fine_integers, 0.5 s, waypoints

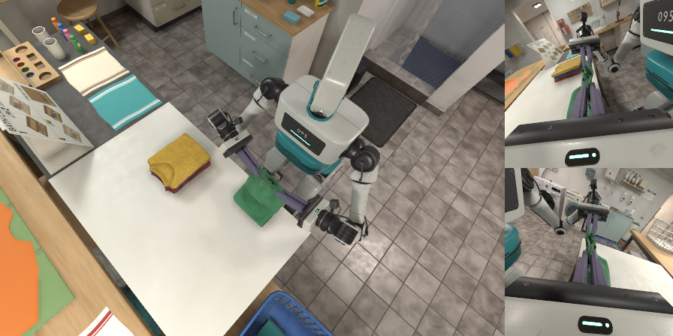R 371 -16 119, 7 95 -31, 98 0 22, 8. L 372 98 120, 7 -95 -30, -97 0 -22, 8. Base. Camera 714 207 980, -35 -26 -90, -70 71 7
37120,-1603,11885,-13619,-15968,-12309,753,37169,9754,11959,13490,-15944,12374,793,0,0,0

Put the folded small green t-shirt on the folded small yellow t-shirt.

37328,-1609,24703,-13785,-15633,-11914,529,37397,9818,24779,13758,-15565,12005,684,16,3,0
